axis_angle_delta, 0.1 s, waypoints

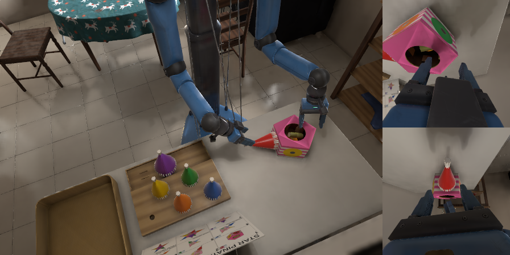R 436 -22 137, 16 70 -70, -99 9 -13, 66. L 492 251 142, 33 -5 -94, 48 87 12, 70. Base. Camera 900 -361 1094, -53 11 -84, 35 93 -10

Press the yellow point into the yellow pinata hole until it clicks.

right position: 0.2 -7.2 5.3; rotation: -0.86 -0.27 0.44 17.4
left position: -1.5 -0.4 -0.1; rotation: 0.44 0.20 -0.87 21.0
base: 0.0 0.0 0.0
